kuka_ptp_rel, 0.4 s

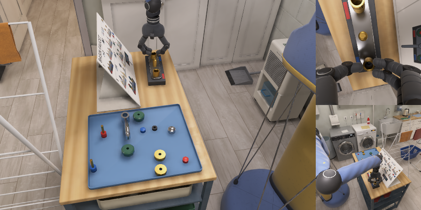R joints 101 90 -120 111 -73 -7 137, 493 -675 61, 0 0 -100, 89 -45 0, 22, tips 0 -25 159, 15 20 159, -15 21 159. Torso joints 822. Camera 881 475 837, -24 -68 -69, -94 34 0

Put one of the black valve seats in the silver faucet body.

GRIP(23.5)
SET_thumb({thumb_x 0.0, thumb_y 4.9, thumb_z -0.2})
SET_index({index_x 0.0, index_y -3.5, index_z 0.9})
SET_middle({middle_x 0.0, middle_y 1.4, middle_z 0.7})
